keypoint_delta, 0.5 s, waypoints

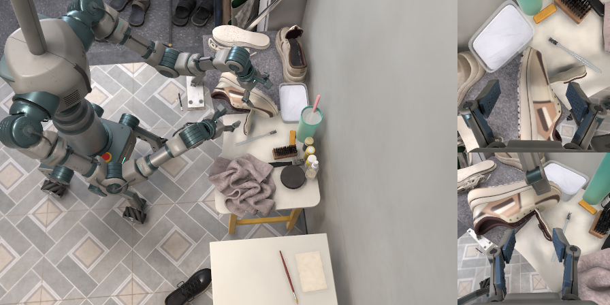R 3 1487 740, 57 57 59, 72 0 -70, 58. L 113 1473 830, 39 91 -11, -62 18 -76, 96. Base. Camera 1631, 0 93 38, 100 0 0

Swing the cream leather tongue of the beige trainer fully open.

done
